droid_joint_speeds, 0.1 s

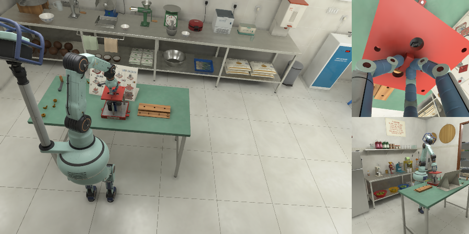R joints 21 6 119 8 41 -24, 389 -141 228, 14 -1 -99, 99 -5 14, 6, tips 0 -20 145, 5 4 145, -5 4 146. Torso joints 279. Base. Camera -977 -458 1437, 68 -11 -73, -3 -99 11

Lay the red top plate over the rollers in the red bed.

[0.00, 0.00, 0.05, 0.01, -0.05, -0.01, 0.90, 0.000, 0.000, 0.000, 0.000, 0.000, 0.000, 0.000, 0.000, 0.000, 0.000, 0.000, 0.000, 0.00]
